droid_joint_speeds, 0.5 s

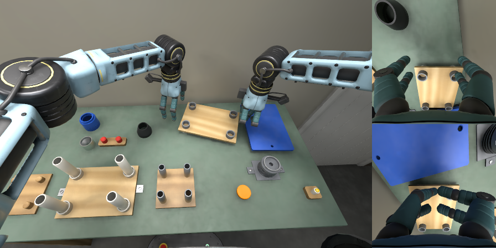R joints 108 46 -121 97 -80 71 63, 497 -232 85, 0 0 -100, -95 31 0, 0, tips 1 0 132, 19 13 105, -19 13 106, -19 -13 106. L joints 92 6 -105 56 -80 79 31, 565 26 84, 0 0 -100, 95 -31 0, 90, tips 19 53 131, 19 -53 131, -19 -53 131, -19 53 131. Torso joints 705. Base. Camera 129 -4 557, 60 -2 -80, -4 -100 0

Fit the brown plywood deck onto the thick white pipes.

[-0.22, -0.08, -0.05, -0.10, -0.13, -0.22, 0.03, 1.00, 0.000, 0.000, 0.000, 0.000, 0.000, 0.000, 0.000, 0.000, 0.000, 0.000, 0.000, 0.000, -0.19, -0.07, -0.07, -0.12, -0.08, -0.17, -0.03, 0.19, 0.000, 0.000, 0.000, 0.000, 0.000, 0.000, 0.000, 0.000, 0.000, 0.000, 0.000, 0.000, 0.000, 0.000, 0.000, 0.000]
